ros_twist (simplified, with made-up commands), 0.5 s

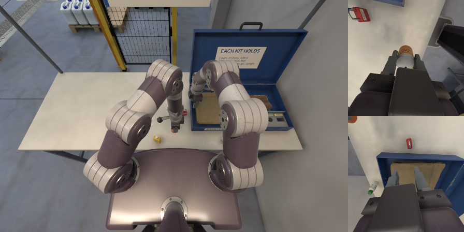R 508 -133 984, -1 0 -100, 98 22 -1, 44. L 354 -12 947, 1 -1 -100, -100 1 -1, 45. Base. Head 0 62. Camera 8 -1 1749, 47 0 -88, 0 -100 0

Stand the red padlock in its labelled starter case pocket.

right_twist: {linear: {x: 0.013, y: 0.056, z: -0.037}, angular: {x: 0.00, y: 0.00, z: 0.00}}
right_gripper: {position: 0.044}
left_twist: {linear: {x: 0.027, y: 0.127, z: 0.046}, angular: {x: 0.00, y: 0.00, z: 0.00}}
left_gripper: {position: 0.040}
cmd_vel: {linear: {x: 0.000, y: 0.000}, angular: {z: 0.000}}
head: {pan: 0.00, tilt: 0.00}
